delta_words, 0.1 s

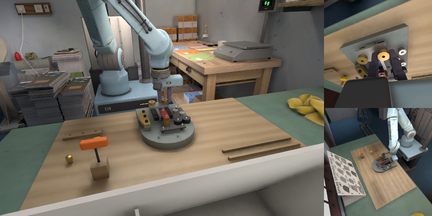R -13 272 625, 0 100 0, 99 0 12, 23. Camera 349, -2 44 90, 100 4 0

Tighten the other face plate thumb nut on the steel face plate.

R left 1 cw 3 close 23
